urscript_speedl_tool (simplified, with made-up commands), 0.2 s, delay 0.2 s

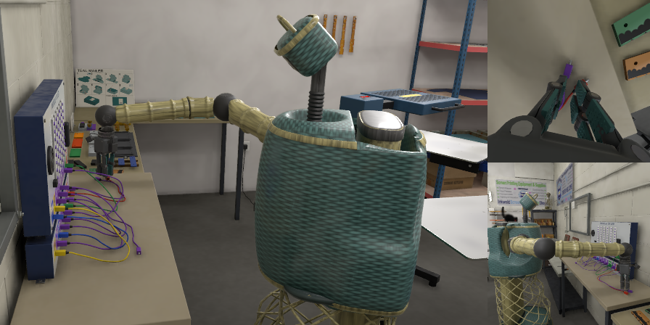R -530 649 1876, -6 100 3, 48 1 88, 19. Base. Camera 694, 2 30 95, 100 -5 0

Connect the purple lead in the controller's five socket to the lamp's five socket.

speedl(in_tool([0.004, -0.026, 0.043, 0.00, 0.00, 0.00]), a=5)
rq_move(212)
set_base([0.000, 0.000, 0.00])
